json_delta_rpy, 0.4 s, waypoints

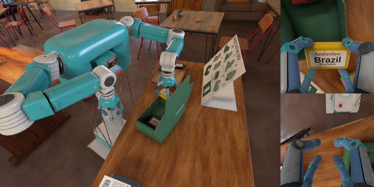R 337 -207 173, -9 0 -100, 73 68 -6, 39, tips 0 -26 123, 26 0 123, 0 26 123, -27 0 123. L 452 93 118, -1 1 -100, -83 -55 1, 77, tips 0 46 123, 45 0 123, 0 -44 123, -44 0 123. Base. Camera 768 -484 719, -49 56 -67, 79 60 -8

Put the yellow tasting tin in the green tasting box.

{"right": {"position": {"x": 0.1, "y": -0.1, "z": 0.0}, "index": {"index_x": 0.3, "index_y": 0.0, "index_z": 0.1}, "middle": {"middle_x": 0.0, "middle_y": 0.3, "middle_z": 0.1}, "ring": {"ring_x": -0.1, "ring_y": 0.0, "ring_z": 0.0}}, "left": {"position": {"x": 20.4, "y": -51.1, "z": -35.2}, "rotation": {"roll": -0.2, "pitch": -0.1, "yaw": 10.4}, "grip": 0.49, "thumb": {"thumb_x": 0.0, "thumb_y": -12.0, "thumb_z": -1.0}, "index": {"index_x": -21.9, "index_y": 5.0, "index_z": -4.0}, "middle": {"middle_x": 4.0, "middle_y": 16.0, "middle_z": -2.9}, "ring": {"ring_x": 14.0, "ring_y": 6.0, "ring_z": -2.0}}}
